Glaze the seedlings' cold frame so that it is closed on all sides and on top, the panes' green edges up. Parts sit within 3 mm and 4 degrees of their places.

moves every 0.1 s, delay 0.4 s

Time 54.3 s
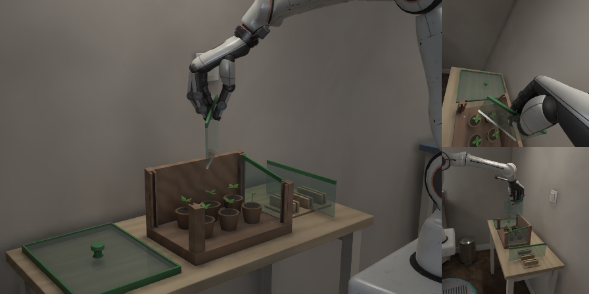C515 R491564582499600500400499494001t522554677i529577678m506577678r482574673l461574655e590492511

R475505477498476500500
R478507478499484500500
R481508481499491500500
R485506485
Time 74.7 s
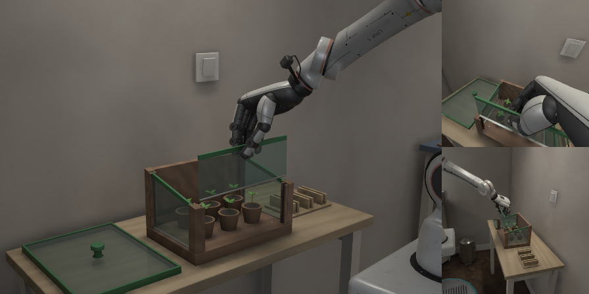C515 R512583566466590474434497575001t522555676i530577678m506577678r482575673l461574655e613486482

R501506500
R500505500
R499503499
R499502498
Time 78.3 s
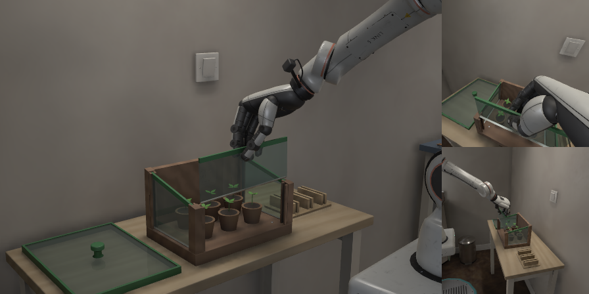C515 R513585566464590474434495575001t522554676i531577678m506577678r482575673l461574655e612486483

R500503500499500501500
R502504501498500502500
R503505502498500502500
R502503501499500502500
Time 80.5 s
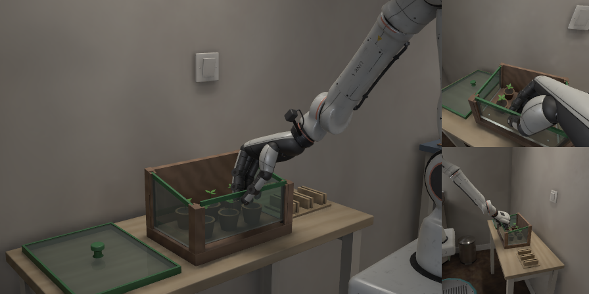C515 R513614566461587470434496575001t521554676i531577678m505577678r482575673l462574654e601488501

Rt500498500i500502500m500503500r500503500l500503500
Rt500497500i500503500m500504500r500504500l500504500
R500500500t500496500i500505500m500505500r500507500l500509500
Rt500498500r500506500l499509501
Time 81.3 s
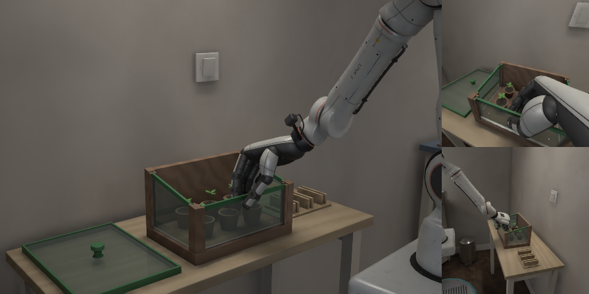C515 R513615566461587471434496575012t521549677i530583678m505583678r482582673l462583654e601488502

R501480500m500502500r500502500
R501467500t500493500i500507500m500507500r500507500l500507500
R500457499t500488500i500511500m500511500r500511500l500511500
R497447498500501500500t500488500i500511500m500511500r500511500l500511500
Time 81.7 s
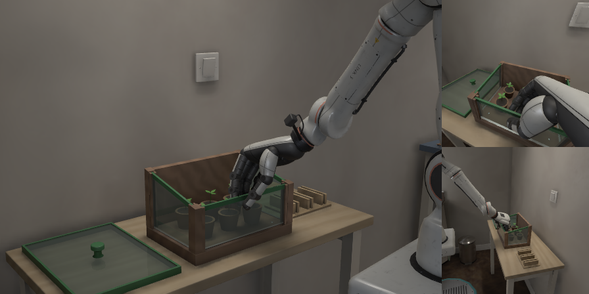C515 R513615566461587471434496575014t521549677i530585678m505584678r482585673l461587655e601488501

R493445497500503499500r500507500
R479456493501506499500t500497500
R464472489501507499500
R457486487500507500500
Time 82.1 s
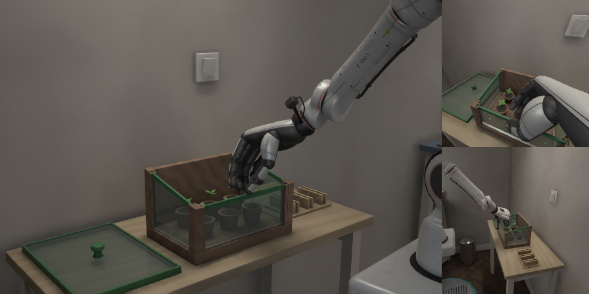C515 R513599566460587471435496576033t521539677i530594678m505594678r482595673l461598655e608486489

R459495488500507500500
R464499489501507500500
R468499490501506500500
R472499491500505501500
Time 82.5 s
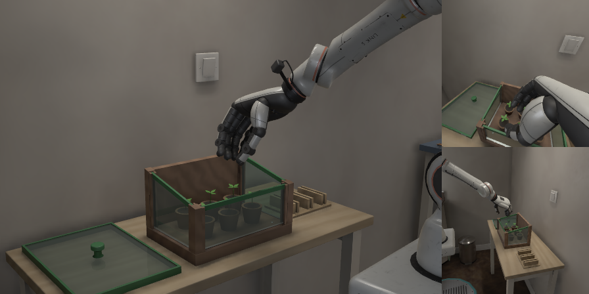C515 R502583563460588476442496581043t521534677i530598678m505598678r482599673l461602655e611486484

R474500491500504501500
R475500492500504500500
R477500492500505500500
R476499492501505501500
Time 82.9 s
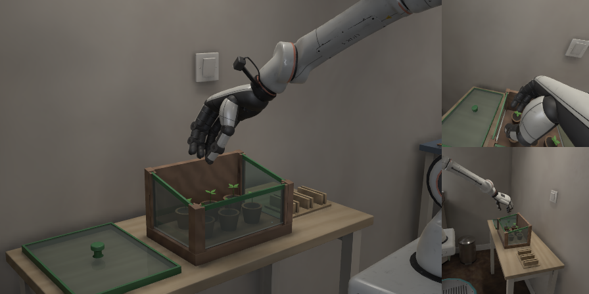C515 R485583559459589481450496587043t521534677i530598678m505598678r482599673l461602655e607486488

R474500492501505501500
R470500491500505500500
R464500489500506500500
R457501487501508499500
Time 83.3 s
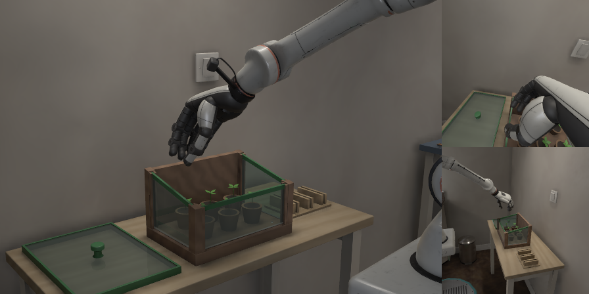C515 R474583556458589484456495590043t521534677i530598678m505598678r482599673l461602655e601487491

R449502485501509499500
R446506484501510500500
R450519485501510500500
R459533488501510500500
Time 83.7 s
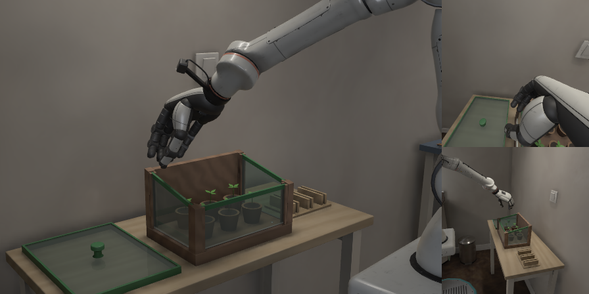C515 R460584553458590487463496593043t521534677i530598678m505598678r482599673l461602655e589489494

R473547492500509500500
R485553495500508500500
R493549497500506500500
R496540498500504500500
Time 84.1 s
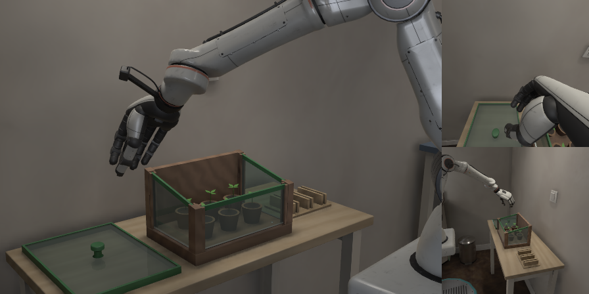C515 R436592547459591496479495598043t521534677i530598678m505598678r482599673l461602655e567498496

R498528499
R500517500
R501507500
hold
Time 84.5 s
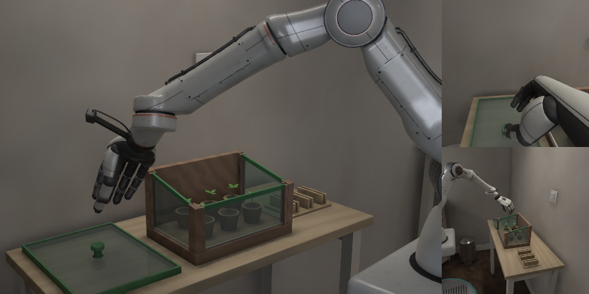C515 R430612545459591499487495599043t521534677i530598678m505598678r482599673l461602655e554507496

hold
hold
hold
hold
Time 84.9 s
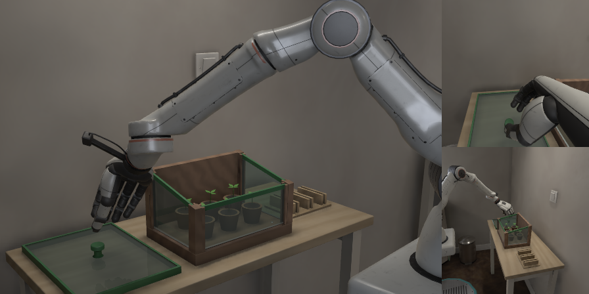C515 R430618545459591500488495599043t521534677i530598678m505598678r482599673l461602655e552509497

hold
hold
hold
R502498501
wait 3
R501505500
R500512501
R498519501
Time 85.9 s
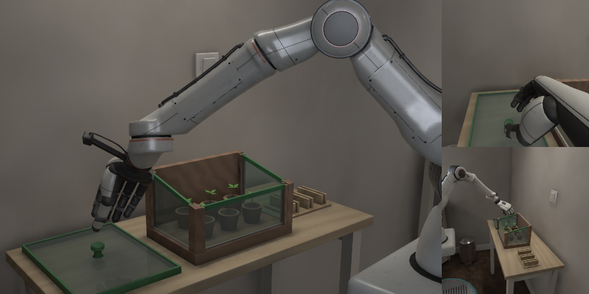C515 R430618545459591500488495599043t521534677i530598678m505598678r482599673l461602655e552509497

R498521501
R498521501
R499518501t500504500i500496500m500496500r500497500l500497500
R499515500i499498499m500498499r500496500l500496500
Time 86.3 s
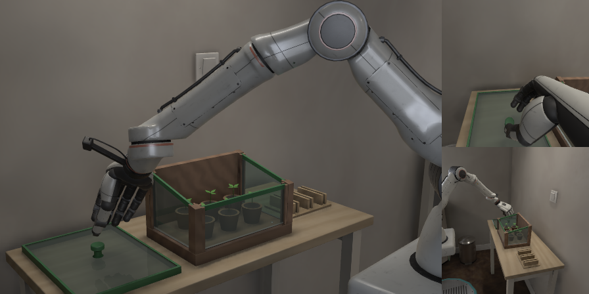C515 R429623545459591500488495599043t521534677i530598678m505598678r482599673l461602655e549511497

R499511500501500501500t501509499i499495499m500497499
R500506500t500501500i500499500r500498500
Rt500505499i500496500m500498500
Rt500498500i500500501
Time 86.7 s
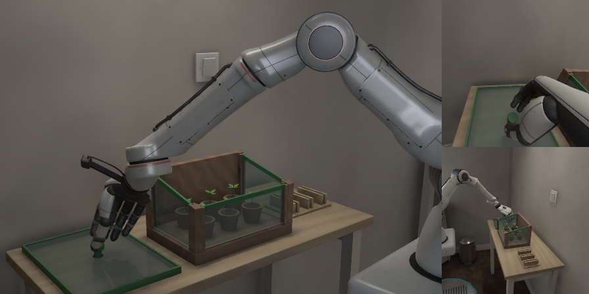C515 R428633546459591500488495599036t521537677i530596678m505596678r482596673l461599655e545516498

hold
Rt500500501i500498500m500498500r500497500l500497500
R501500500t500503500i500493499m500496500r500495500l500495500
Rt500504500m500496500r500495500l500495500
R501500500t500505500i500498500m500500501r500495500l500494500
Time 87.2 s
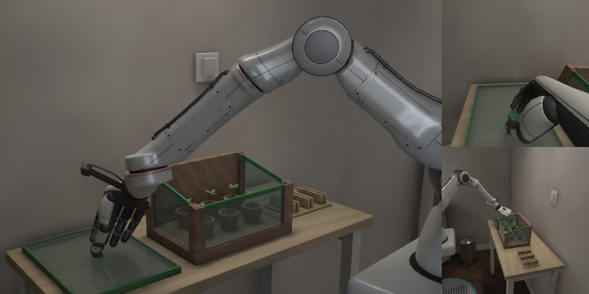C515 R428634546459591500488494599032t522540676i530594678m505594677r482595673l461598655e544517498

Ri500501500m500502500r500495500l500494500
Rt500499500i500499500m501500500r500496500
Rt501511497i500492498m500495499
Rt502523492i499486496m500492498
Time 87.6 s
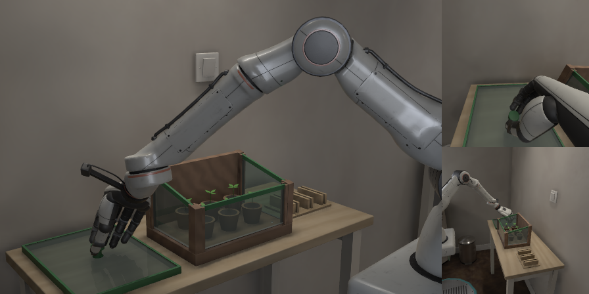C515 R428634546459591500488494599024t522543677i530589678m505590678r482589673l461592655e544517498

Rt503532488i499483494m500491497
hold
Rt503531488i499482494m501490496r500498500l500498500
Rt503530489
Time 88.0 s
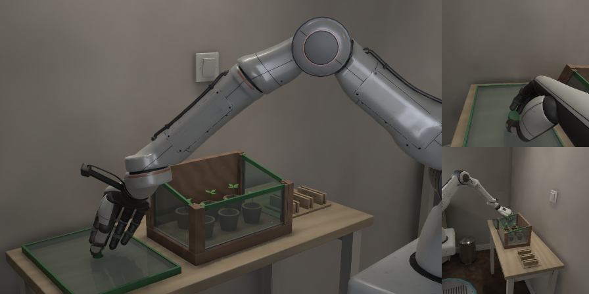C515 R428634546459591501488494599020t522546676i530587678m505590678r482585673l461588655e544517498

Rm501489496
R501498500
R501493499
R501487500
R501480500
R502478500
R502480500t502526490i499488496m501484494r500498500l500498500
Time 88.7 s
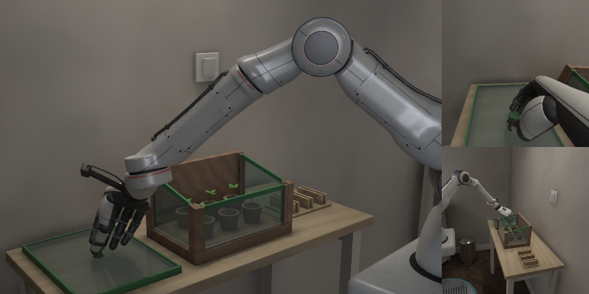C515 R428634546459591501488494599019t521547676i530587678m506590678r482583673l461586655e544517498

R502487500t502516493i500490497m500495499r500497500
R501494500t502516493l500497500
R501497500t499489506i501504503m499504505r500496500l500495500
Rt499491506i500502503m500502504r500495500l500494500
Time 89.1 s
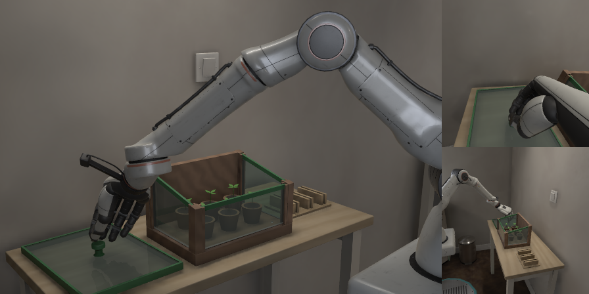C515 R428627546458591501488494599000t523563671i529577675m506580674r482583673l461586655e548513497

Rt499494504i500500501m500500502r500495500l500495500
Rt499497501i500501500m500501500r500503500l500501500
Rt500491500i500507500m500507500r500511500l501508499
Rt500486500i500513500m500513500r500514500l500511499
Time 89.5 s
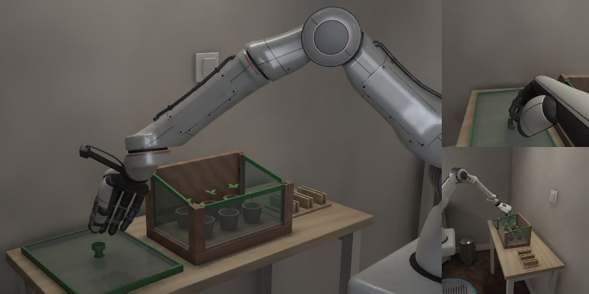C515 R428624546459591500488494599000t522559674i530579677m506580677r482579673l461581655e548513497

Rt500483500i500516500m500515500r500518500l500513500
Rt500487500i500512500m500512500r500512500l499517501
Rr500508500l500513500
hold
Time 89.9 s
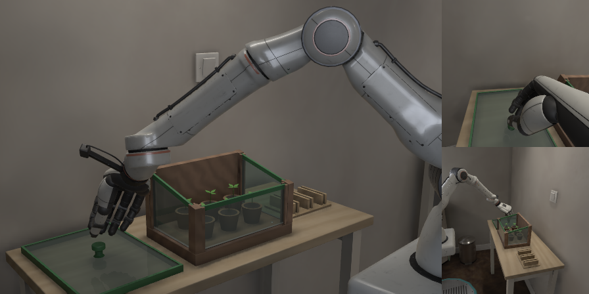C515 R428624546459591500488494599012t521550677i530584678m506584678r482584673l462583655e548513497

Rm500501500
hold
R501500500
R502500500
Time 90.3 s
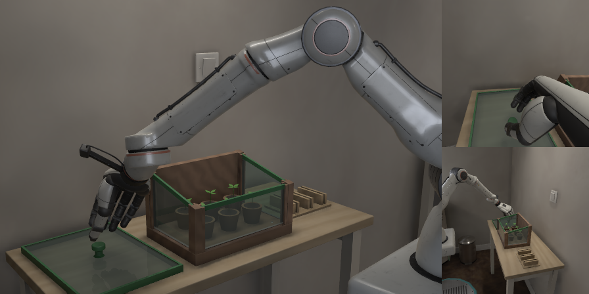C515 R428624546459591500488494599041t521535677i530598678m506598678r482599673l461601655e548513497

R502501501
R502501501
R502502501
R502502500
R502503500
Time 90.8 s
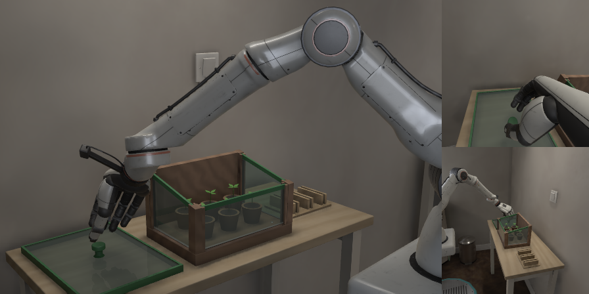C515 R428625546459591500488494599042t521534677i530598678m506599678r482599673l461602655e548513497

R502504500
R501505500
R501506500
R501508500
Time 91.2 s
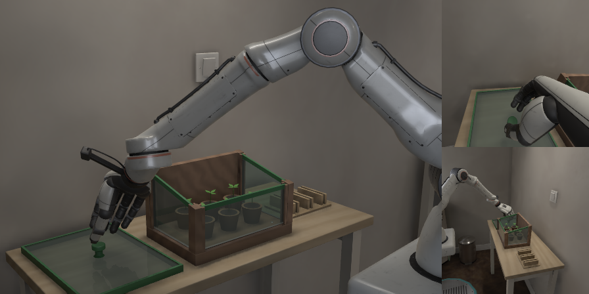C515 R428626546459591500488494599042t521534677i530598678m506599678r482599673l461602655e548513498

R502509500
R501509500
R501508500t500502500m500499500r500499500l500499500
R501507500m499500500r500497500l500496500
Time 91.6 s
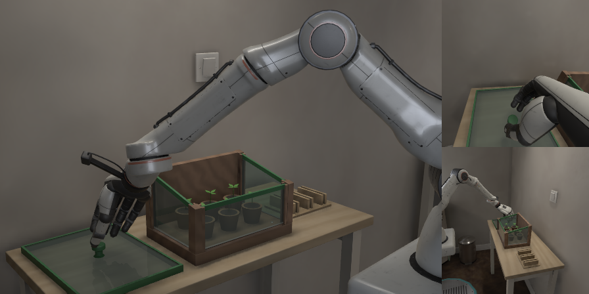C515 R428629546459591500488494599042t521534677i530598678m506599678r482599673l461602655e546515498

R502505500t501509498i500496499m500498499
Rt500502500i500497500m500497500
R501499500t500505499i500498500m500499500
Rt499496501i500502501m500501501
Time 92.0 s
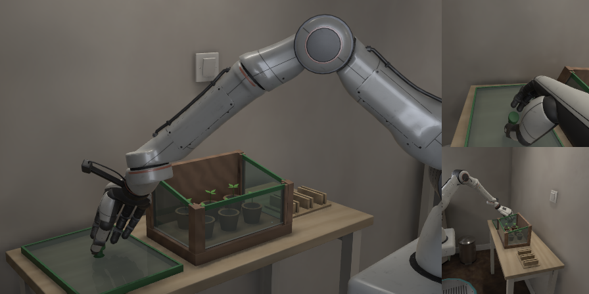C515 R428633546459591500488494599041t521535677i530598678m506598678r482599673l461602655e545517498

Rt500501500i500499500m501500500
Rt500498500i500501500m500500501r500499500
R501499501t500504500i500495500m500495500r500495500l500495500
R501500501500501500500
Ri500495500m500494499r500495500l500495500
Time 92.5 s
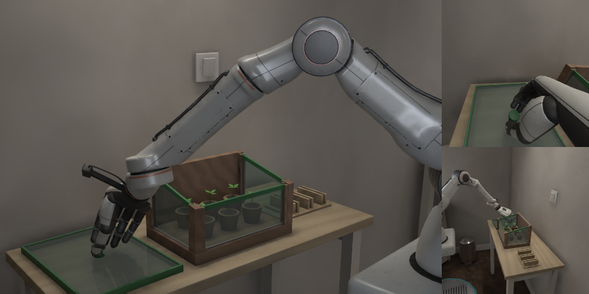C515 R428635546459591500488494599035t521539676i530596678m506597678r482596673l461599655e544517498

Rt500503500i500495500m500495500r500495500l500496500
Rt500503500i500495500m500495500r500495500l500496500
Rt500503500i500495500m500501500r500495500l500496500
Rt500508498i500496499m500498499l500496500
Rt502520493i499490496m500494497
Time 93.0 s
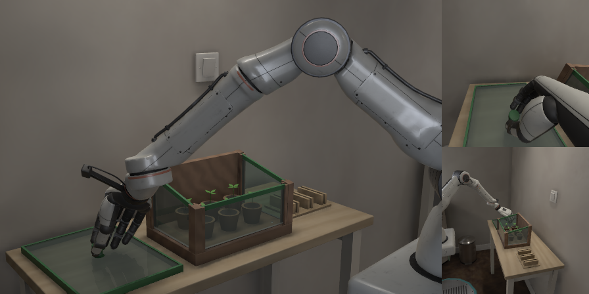C515 R428635546459591501489494599027t522542676i530591678m506591678r482590673l461593655e544517498

Rt502523492i499488495m500492497
R502499500t502522493i499487496m500492497r500499500
Rl500499500
Rr500499500
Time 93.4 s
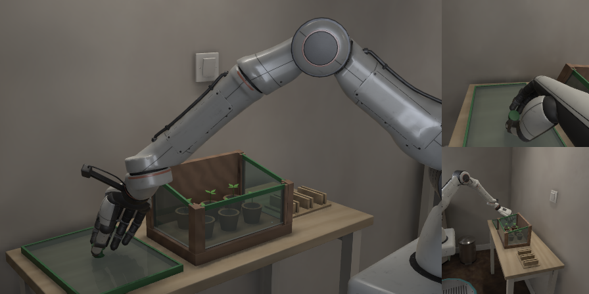C515 R428635546459591501489494599023t522544676i530588678m506590678r482585673l461588655e544517498

hold
R501495500
R501489500
R501482500t502524492i499486495m501491497
R501477500t503527491i499484495m501490497
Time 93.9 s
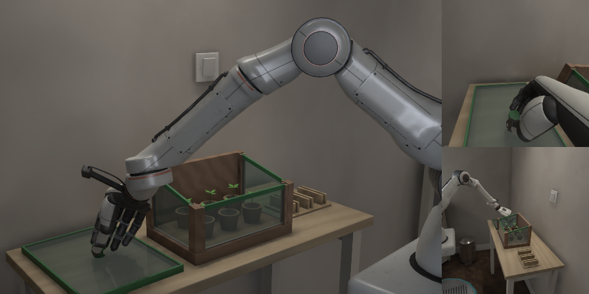C515 R428635546459591501489494599021t522546676i530588678m505590678r482584673l461586655e544517498

R501478500t503530489i499482494m501489496
R501482500t503531489
R502489500i499480493m501488495r500499500l500499500
R502494500
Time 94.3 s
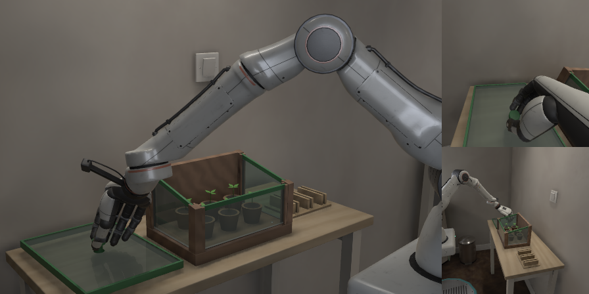C515 R428629546459591501489494599021t521546676i530588678m505590678r482584673l461586655e546515498

hold
hold
R502490499
R504482497
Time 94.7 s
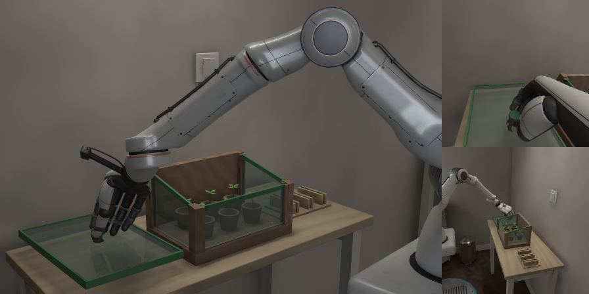C515 R428625546459591501489494599020t521547676i530588678m505590678r482583673l461585655e548513497

R506470494
R508463492
R510451491
R512445490
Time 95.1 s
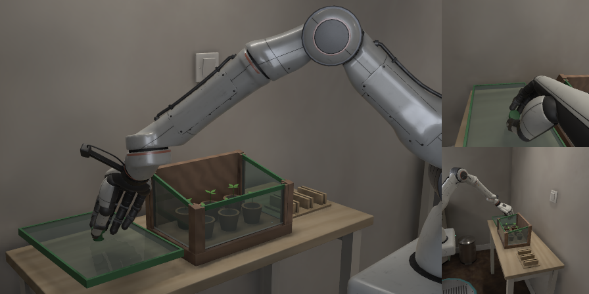C515 R429622546459591501489494599020t521547676i530588678m505590678r482583673l461585655e550511497

R515440491500498500500
R520443495500496499500
R527453505501490498500
R532467514502482498500
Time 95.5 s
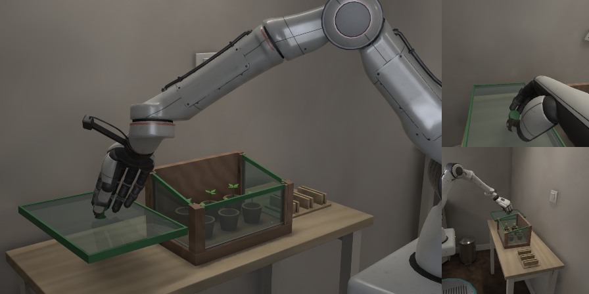C515 R432603542459591501489494599020t521547676i530588678m505590678r482583673l461585655e559503494

R534480521502478498500
R533490523502478498500t504531488m501487495
R528496521502480498500
R524498518503484499500
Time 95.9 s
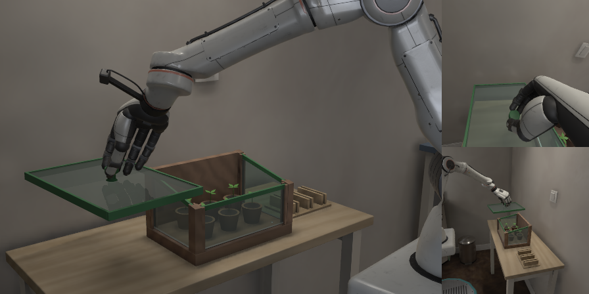C515 R442584543461592497474493596020t521547676i530587678m505590678r482583673l461585655e576493493

R520498515503487499500
R518498513502489499500
R516498512502490500500
R515498512502490500500
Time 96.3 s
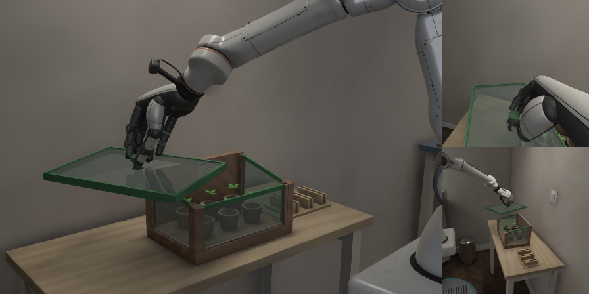C515 R454582550466593488447491584020t521547676i530588678m506590678r482583673l461585655e588489495

R515498511501490499500
R515499510501490499500
R516499511502490500500
R517499512502489500500
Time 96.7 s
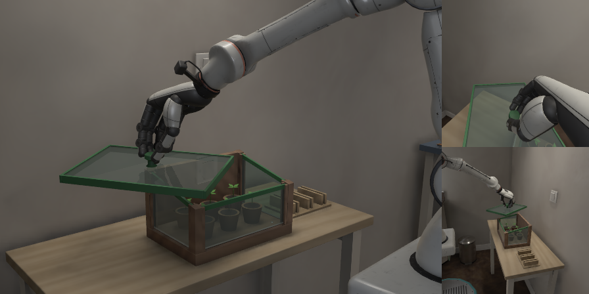C515 R462582556469594485432489573020t521547676i530588678m506590678r482583673l461585655e591489496

R519499514502487500500
R521499516503485500500
R524500518503482500500
R527500520503480500500t505531489
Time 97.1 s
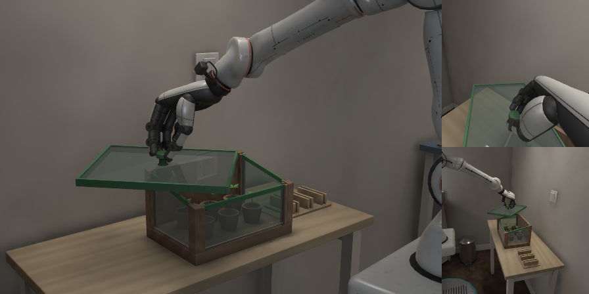C515 R468583560472594483423488563020t521547676i530588678m506590678r482583673l461585655e593489498

R531501523503478501500
R533502525504476502500
R535504526504475501500
R535506526503476501500
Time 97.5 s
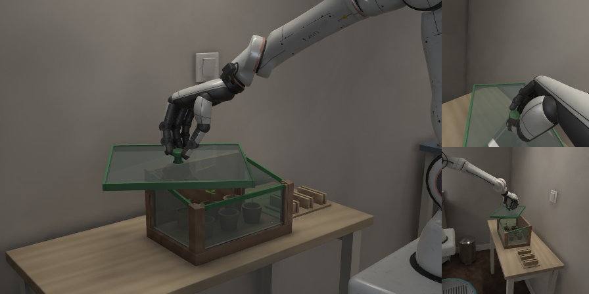C515 R478583567477595481409486540020t521547676i530588678m506590678r482583673l461585655e593489503

R534507524502481501500
R532508522501487500500
R525510516500493499500
R514513509500497499500
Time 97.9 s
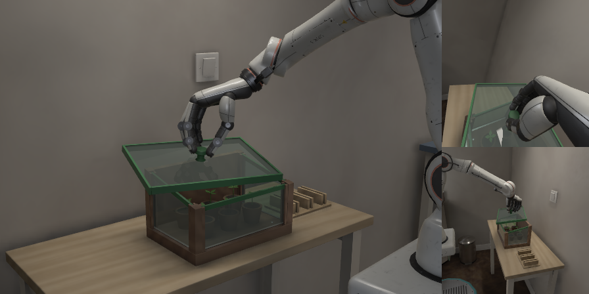C515 R494586579481596479402481501020t523547676i530588678m506589678r482583673l461585655e591493515

R505510502
R502504500
R502499499500500499500
hold
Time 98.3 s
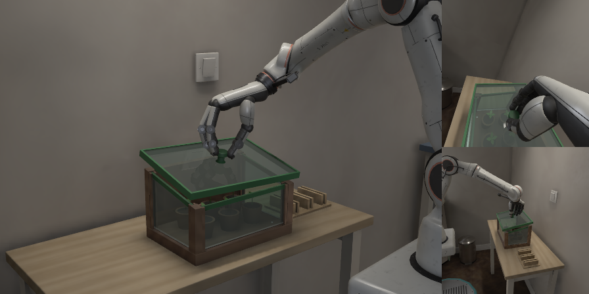C515 R502590585482596478402480492020t523547676i530588678m506589678r482583673l461585655e591496523

R501498499t502531488
hold
hold
hold
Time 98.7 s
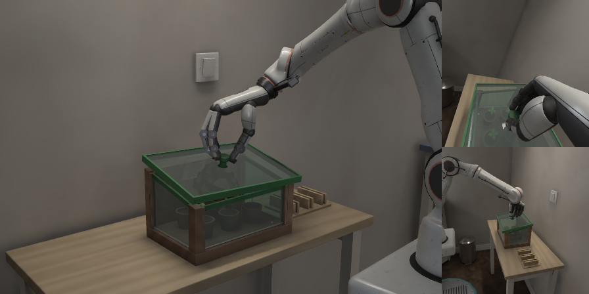C515 R503591585483596477402481492020t523546676i530588678m506589678r482583673l461585655e591497523

hold
hold
R500499499
hold
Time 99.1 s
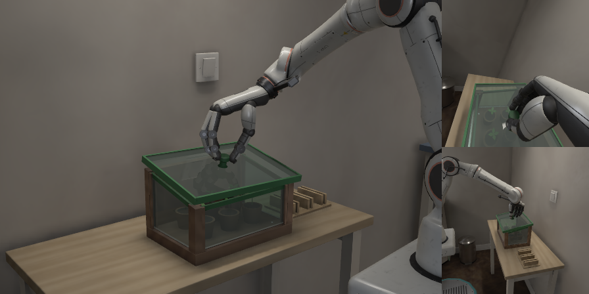C515 R503591585483596477402481492020t522547676i530587678m506589678r482583673l461585655e591497523

R501498499
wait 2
R500499499
R500499498501499500500
R499500498502498500500
R499499498502498500500
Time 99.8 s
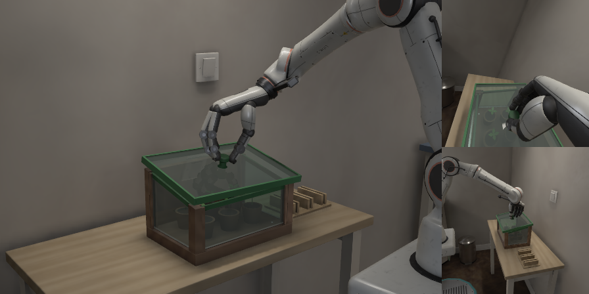C515 R503591585483596477402481492020t522547676i530587678m506589678r482583673l461585655e591497523

R499501499501498500500
R500502499
R500503500
R500503500
